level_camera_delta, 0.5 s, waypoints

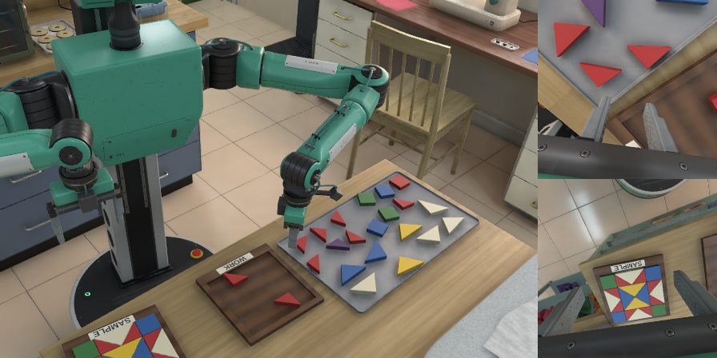R -334 811 855, 0 100 0, 86 0 50, 110. L 99 996 1035, 0 100 0, -16 0 -99, 41. Base. Camera 1853, 2 62 79, 100 -4 0

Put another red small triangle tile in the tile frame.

R501500500 L669501609501505500500
